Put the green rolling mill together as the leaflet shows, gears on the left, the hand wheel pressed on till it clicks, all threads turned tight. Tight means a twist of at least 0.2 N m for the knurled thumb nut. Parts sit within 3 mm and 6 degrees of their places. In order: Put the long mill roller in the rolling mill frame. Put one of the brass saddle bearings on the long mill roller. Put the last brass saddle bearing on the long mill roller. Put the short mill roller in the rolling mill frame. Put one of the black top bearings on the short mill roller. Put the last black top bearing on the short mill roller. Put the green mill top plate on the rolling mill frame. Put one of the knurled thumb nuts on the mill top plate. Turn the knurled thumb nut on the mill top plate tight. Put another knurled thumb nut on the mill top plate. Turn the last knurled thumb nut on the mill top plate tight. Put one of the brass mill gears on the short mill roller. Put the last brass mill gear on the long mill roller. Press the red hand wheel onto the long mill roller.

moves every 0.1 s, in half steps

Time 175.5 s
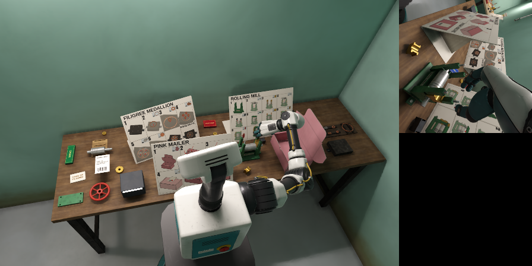C551 R596781476491587548402501479037t516521624i523573626m507573625r490541562l478539556e613745384

R480468427485534496500r500500502l500500502
R472494423485538496500r500500502
R467518430488538496500r500500502
R467536440489538495500r500500502l501500502
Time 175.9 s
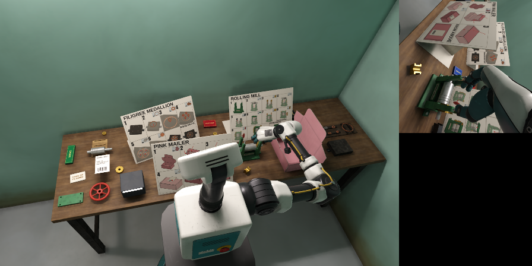C551 R592781462505591540400504504037t516521624i523573626m507573625r490541564l478539558e629733368

R468548456492540498500t499501500
R469554468496540501500r500499501
R469554475498542501500r500499501
R470552477501540502500
